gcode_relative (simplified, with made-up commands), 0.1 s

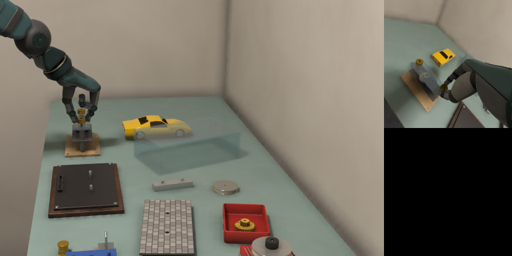R 397 -347 94, 13 8 -99, 50 -87 -1, 7, tips 16 31 124, 16 61 125, 7 45 62. Base. Camera -869 -650 512, 95 3 -32, 4 -100 3

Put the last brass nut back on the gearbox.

G91 G1 X-0.1 Y-0.9 Z-2.0 A0.0 B0.0 C0.0 S0.0
